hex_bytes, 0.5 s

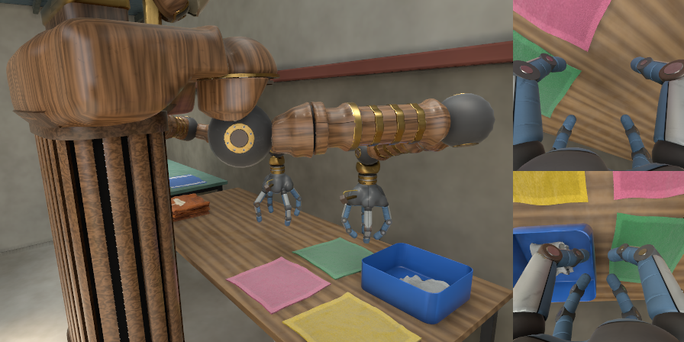R 355 475 1086, 0 100 0, 23 0 97, 52, tips 0 -35 179, 36 0 178, 0 36 179, -35 0 179. L 73 487 1335, 0 100 0, -94 0 -35, 145, tips 0 83 179, 83 0 179, 0 -81 179, -80 0 179. Base. Camera 649, -1 22 98, 100 4 0

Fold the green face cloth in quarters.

97083485C7DE7FA82DBC38008008008008008008008008008008008008867608CF7FE80097F5958007AC80079D8007FF80085A7FF84E8007FF800800800
